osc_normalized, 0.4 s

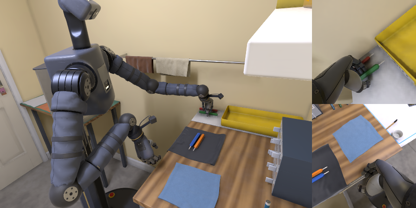R 328 -138 190, 40 60 -70, 14 -79 -60, 30, tips 14 24 124, 21 69 125, 4 70 125, -13 70 122, -28 71 109. L 673 254 152, 0 0 -100, -51 -86 0, 28, tips 15 -25 124, 21 -69 125, 4 -68 125, -13 -69 122, -28 -71 109. Base. Camera 363 -815 768, -3 90 -44, 100 -1 -8

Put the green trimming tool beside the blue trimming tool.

[0.000, 0.000, 0.000, 0.000, 0.000, 0.000, 0.37, 0.000, 0.000, 0.000, 0.000, 0.000, 0.000, 0.000, 0.000, 0.000, 0.000, 0.000, 0.000, 0.000, 0.000, 0.000, -0.015, -0.032, -0.005, 0.000, 0.000, 0.000, 0.41, 0.000, 0.000, 0.000, 0.000, 0.000, 0.000, 0.000, 0.000, 0.000, 0.000, 0.000, 0.000, 0.000, 0.000, 0.000, 0.000, 0.000, 0.000]
